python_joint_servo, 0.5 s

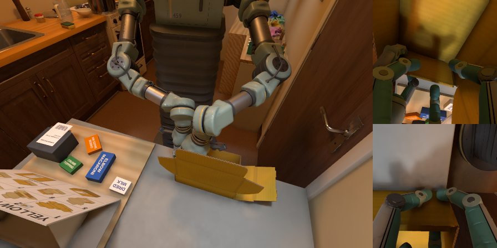R joints 54 3 -82 69 84 -96 -46, 478 50 28, 1 5 -100, -78 62 2, 12, tips 0 -14 146, 11 6 145, -14 8 146. L joints 62 19 -77 68 -133 91 58, 555 76 86, -4 -20 -98, 77 62 -16, 51, tips 0 33 147, 29 -17 147, -29 -17 147. Torso joints 484. Base. Camera 907 101 649, -69 -8 -72, -14 99 3
right.servo_j([0.948, 0.044, -1.435, 1.211, 1.462, -1.668, -0.807])
right.gripper.move(0.012)
right.move_thumb(0.000, -0.014, 0.146)
right.move_index(0.011, 0.006, 0.145)
right.move_middle(-0.014, 0.008, 0.146)
left.servo_j([1.076, 0.331, -1.340, 1.192, -2.325, 1.584, 1.019])
left.gripper.move(0.051)
left.move_thumb(0.000, 0.033, 0.147)
left.move_index(0.029, -0.017, 0.147)
left.move_middle(-0.029, -0.017, 0.147)
torso.move(0.484)
base.move(0.000, 0.000, 0.000)

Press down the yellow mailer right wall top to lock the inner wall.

right.servo_j([0.949, 0.043, -1.434, 1.207, 1.462, -1.667, -0.810])
right.gripper.move(0.000)
right.move_thumb(0.000, -0.003, 0.141)
right.move_index(-0.001, -0.001, 0.138)
right.move_middle(0.000, 0.000, 0.139)
left.servo_j([1.048, 0.320, -1.333, 1.153, -2.330, 1.551, 1.025])
left.move_index(0.030, -0.017, 0.147)
left.move_middle(-0.028, -0.016, 0.147)
